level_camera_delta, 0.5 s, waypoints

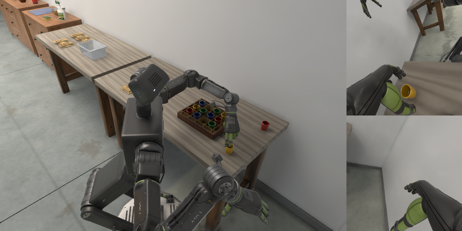R 220 721 416, 0 100 0, 100 0 5, 96, tips 15 -12 123, 21 106 124, 4 106 125, -13 107 122, -28 104 102. L 290 919 965, 0 100 0, 3 0 100, 78, tips 15 0 124, 23 -93 126, 6 -93 125, -10 -40 66, -21 -39 59. Base. Camera 1012, 0 62 79, 100 0 0

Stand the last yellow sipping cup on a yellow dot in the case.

R500500500 L522502487t500500500i500500500m500499500r500500500l500500500 B500500500
